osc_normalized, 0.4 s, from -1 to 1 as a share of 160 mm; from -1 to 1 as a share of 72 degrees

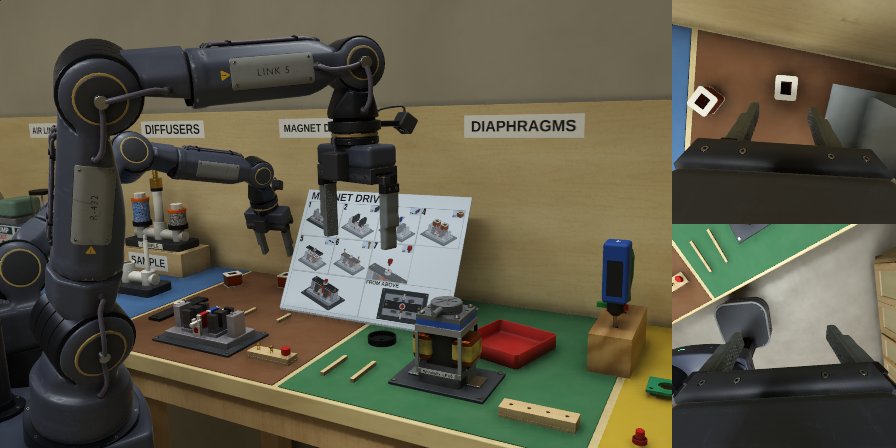R 375 -416 310, 0 0 -100, 0 -100 0, 110. L 705 303 108, 30 14 -94, 43 -90 0, 64. Base. Camera -184 -1082 499, 60 77 -20, 78 -62 -4

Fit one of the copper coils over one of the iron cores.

[0.003, 0.001, 0.000, 0.000, 0.000, 0.000, -1.00, 0.166, 0.065, -0.244, 0.000, 0.000, 0.000, -0.17, 0.000, 0.000, 0.000]
